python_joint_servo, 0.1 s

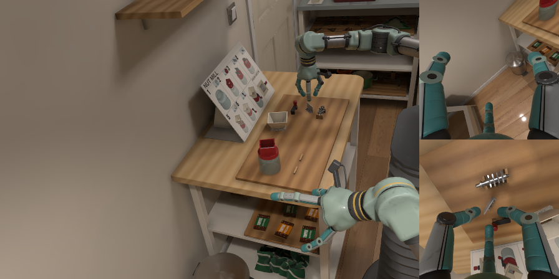R joints 78 47 -73 73 119 -117 20, 575 -378 93, 0 0 -100, 72 69 0, 36, tips 0 -26 147, 22 13 146, -23 13 146. L joints -28 60 68 142 -126 92 -106, 362 432 282, 84 -13 -52, -21 -97 -9, 142, tips 0 82 147, 71 -41 147, -71 -41 147. Torso joints 374. Base. Camera 148 1037 986, 46 -67 -58, -87 -45 -18
right.servo_j([1.357, 0.818, -1.265, 1.270, 2.072, -2.049, 0.342])
right.gripper.move(0.036)
right.move_thumb(0.000, -0.026, 0.147)
right.move_index(0.022, 0.013, 0.146)
right.move_middle(-0.023, 0.013, 0.146)
left.servo_j([-0.493, 1.051, 1.194, 2.481, -2.204, 1.607, -1.844])
left.gripper.move(0.142)
left.move_thumb(0.000, 0.082, 0.147)
left.move_index(0.071, -0.041, 0.147)
left.move_middle(-0.071, -0.041, 0.147)
torso.move(0.374)
base.move(0.000, 0.000, 0.000)

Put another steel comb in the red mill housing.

right.servo_j([1.355, 0.822, -1.265, 1.268, 2.071, -2.048, 0.339])
right.move_thumb(0.000, -0.026, 0.146)
